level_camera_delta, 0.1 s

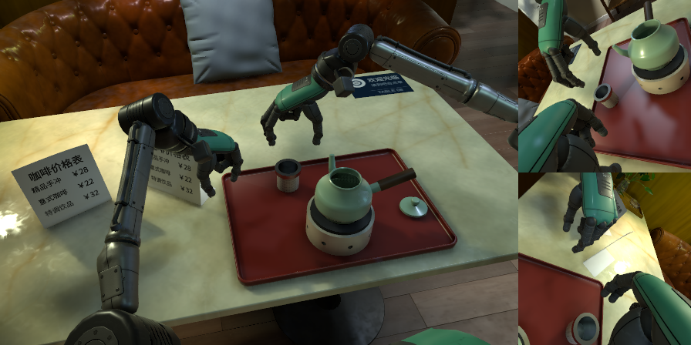R 49 485 634, 2 100 0, -99 2 16, 73, tips 15 3 124, 24 91 125, 7 91 125, -10 41 66, -21 40 59. L -92 511 537, 1 100 -2, -72 -1 -70, 25, tips 15 -19 125, 15 -74 126, 6 -44 74, -10 -40 66, -22 -39 59. Base. Camera 651, -3 67 74, 100 4 0

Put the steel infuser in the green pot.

R488536518501509501501t500500500r500501499l500500500 L500500500500500500499t500500500i500500500m500500501r500500500l500500500 B500500500
